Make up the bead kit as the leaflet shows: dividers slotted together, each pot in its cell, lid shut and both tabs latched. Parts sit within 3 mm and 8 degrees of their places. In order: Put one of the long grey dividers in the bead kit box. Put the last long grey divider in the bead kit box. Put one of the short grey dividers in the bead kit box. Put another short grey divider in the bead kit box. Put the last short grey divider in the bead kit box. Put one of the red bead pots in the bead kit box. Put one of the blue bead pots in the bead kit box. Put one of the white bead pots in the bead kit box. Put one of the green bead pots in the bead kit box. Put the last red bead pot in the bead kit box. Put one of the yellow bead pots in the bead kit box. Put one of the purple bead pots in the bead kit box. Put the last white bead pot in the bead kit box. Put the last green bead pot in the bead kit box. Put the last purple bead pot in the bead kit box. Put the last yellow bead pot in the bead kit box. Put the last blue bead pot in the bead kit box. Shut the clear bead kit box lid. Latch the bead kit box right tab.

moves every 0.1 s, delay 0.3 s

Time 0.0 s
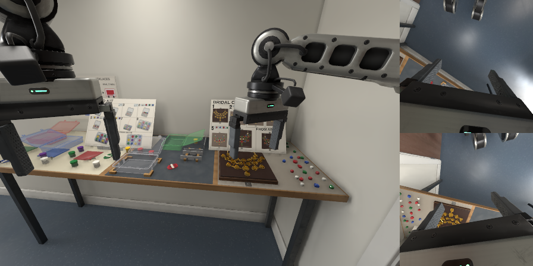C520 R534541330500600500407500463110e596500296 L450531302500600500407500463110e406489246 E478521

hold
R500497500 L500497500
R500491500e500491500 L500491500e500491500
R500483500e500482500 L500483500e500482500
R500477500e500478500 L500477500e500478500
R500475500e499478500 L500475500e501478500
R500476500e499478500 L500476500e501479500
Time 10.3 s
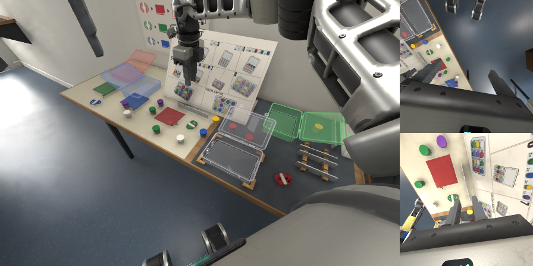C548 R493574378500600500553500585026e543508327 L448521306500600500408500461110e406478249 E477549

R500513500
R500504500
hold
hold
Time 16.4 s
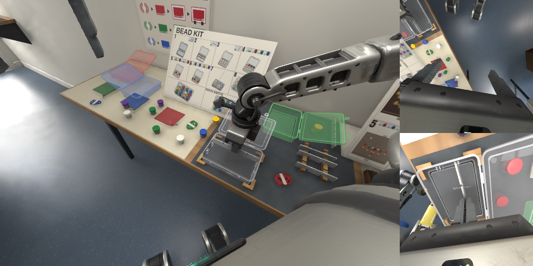C548 R529598320500600500552500586002e597519313 L448521306500600500408500461110e406479249 E477549

R500505500
R500505500
R500506500
R500506500
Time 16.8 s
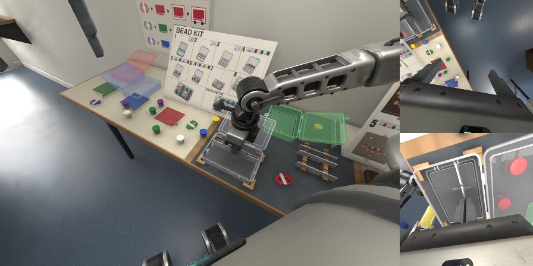C548 R529601320500600500552500586002e597521313 L448521306500600500408500461110e406478249 E477549

R500505500
R500504500
R500500500
hold
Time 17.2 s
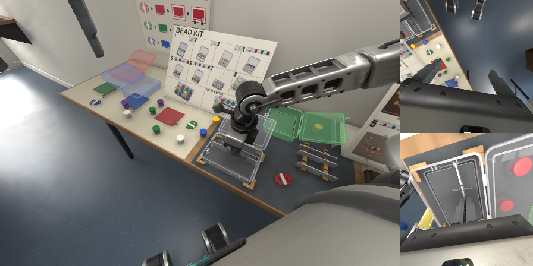C548 R529603320500600500552500586002e596522314 L448521306500600500408500461110e406478249 E477549

hold
hold
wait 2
R500500500500500500514
hold
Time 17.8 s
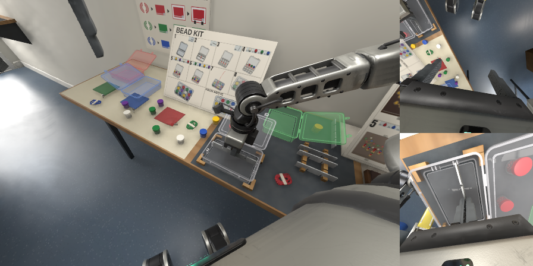C548 R529603320500600500552500586002e596522314 L448521306500600500408500461110e406479249 E477549

hold
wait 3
R500485500
R500470500
R501462500500501500500
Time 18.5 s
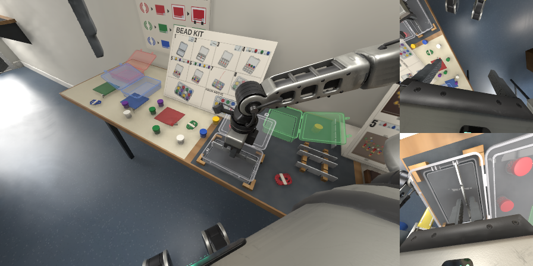C548 R529603320500600500552500586016e596522314 L448521306500600500408500461110e406478249 E477549

R502461500500503500500
R505468501500509500500
R509479502500515500500
R510490503500518500500
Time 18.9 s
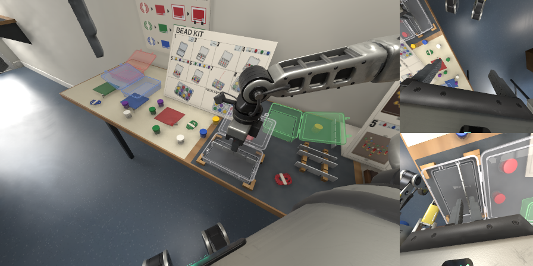C548 R530590321500600500553500585016e600518311 L448521306500600500408500461110e406478249 E477549

R511497504500519500524
R511500504500519500500
R510500504500518499500
R510500503500518499500e505500494
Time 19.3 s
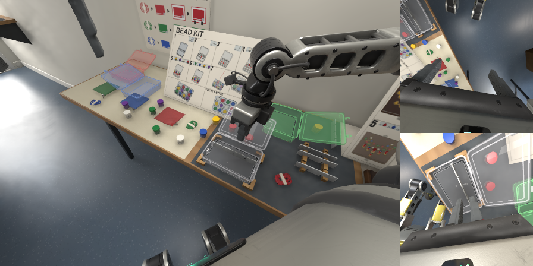C548 R533582321499600500571500571019e604519306 L448521306500600500408500461110e406479249 E477549

R510500503500519500500e507500492
R511500503500519500500
R511501503500518500500
R510501503500518500500
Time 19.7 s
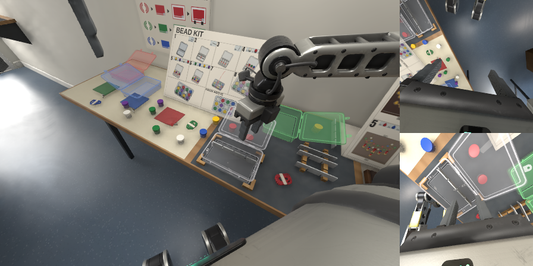C548 R537582323500600500586500551040e607519304 L448521306500600500408500461110e406479249 E477549

R510500503500518500500
R511500503500518500500
R511500503500518500500
R510500503500518500500
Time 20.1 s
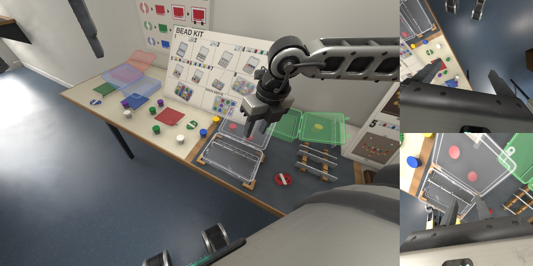C548 R542582324500600501597500525040e610521300 L448521306500600500408500461110e406479249 E477549

R510500504500519500500
R511500504500519500500
R511500503500518500500
R510500503500518500500
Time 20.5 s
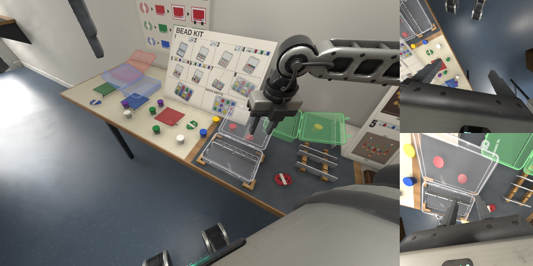C548 R547582326500600501600500493040e613524295 L448521306500600500408500461110e406479249 E477549

R510500503500518499500
R510500503500518499500
R511500503500518500500
R511500503500519500500
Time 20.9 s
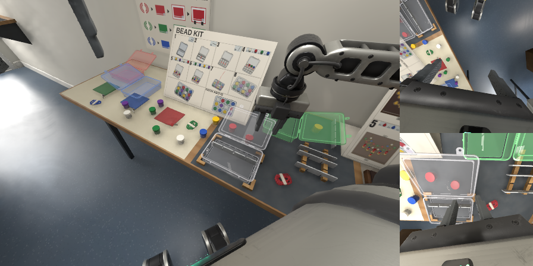C548 R551582327499600501595501469040e615525293 L448521306500600500408500461110e406479249 E477549

R510500503500519500500
R510500503500518500500
R511500503500518500500
R511500503500518500500
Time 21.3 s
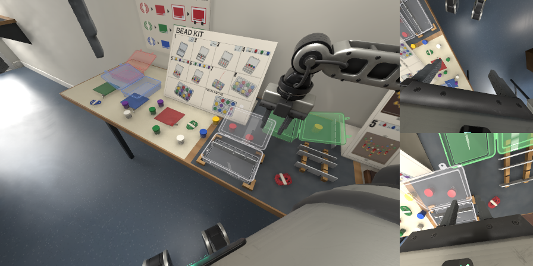C548 R556582328500600501582500443040e617527290 L448521306500600500408500461110e406479249 E477549

R510500503500518500500
R510500503500518500500
R510500504500518500500
R511500504500518500500
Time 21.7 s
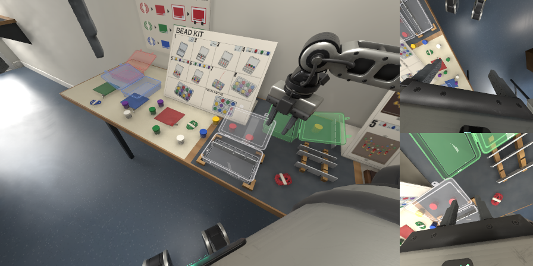C548 R561582330500600500563500422040e618528286 L448521306500600500408500461110e406479249 E477549

R511500503500519500500e502505493
R510500503500519500500e501507494
R510500503500518500500
R510500503500518500500
